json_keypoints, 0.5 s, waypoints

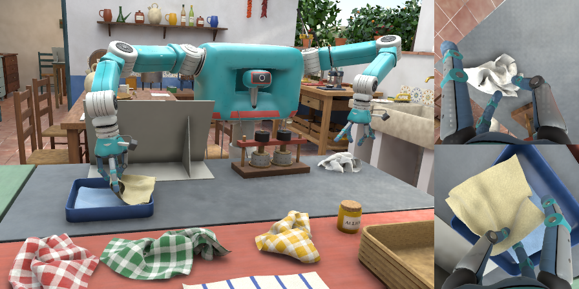R 474 -582 73, 0 15 -99, -8 -99 -15, 0, tips 0 -1 123, 75 0 122, 0 12 123, -75 0 122. L 377 299 117, -3 0 -100, 99 11 -3, 26, tips 0 20 123, 92 0 112, 0 -20 123, -96 0 109. Base. Camera 1489 -644 452, -91 32 -26, 32 95 4
{"right": {"points": [473.5, -600.0, 191.8, 474.8, -572.4, 74.6, 473.1, -592.1, 71.6], "thumb": [0.0, -0.6, 123.2], "index": [75.3, 0.0, 121.7], "middle": [0.0, 11.5, 123.1], "ring": [-74.9, 0.0, 121.8]}, "left": {"points": [380.9, 299.3, 236.7, 399.9, 301.8, 116.0, 353.7, 296.7, 117.6], "thumb": [0.0, 20.0, 123.2], "index": [92.0, 0.0, 112.2], "middle": [0.0, -19.9, 123.3], "ring": [-96.0, 0.0, 108.8]}, "base": [0.0, 0.0, 0.000]}

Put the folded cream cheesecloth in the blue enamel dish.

{"right": {"points": [472.0, -622.3, 178.1, 471.4, -613.3, 58.0, 469.8, -633.3, 58.2], "thumb": [0.0, 28.9, 97.0], "index": [75.5, 0.0, 121.2], "middle": [0.0, -27.2, 86.7], "ring": [-75.7, 0.0, 121.8]}, "left": {"points": [381.4, 300.0, 236.9, 400.4, 302.5, 116.2, 354.1, 297.3, 117.8], "thumb": [0.0, 19.8, 123.2], "index": [95.6, 0.0, 108.9], "middle": [0.0, -20.4, 123.4], "ring": [-96.3, 0.0, 108.5]}, "base": [0.3, 0.0, 0.000]}
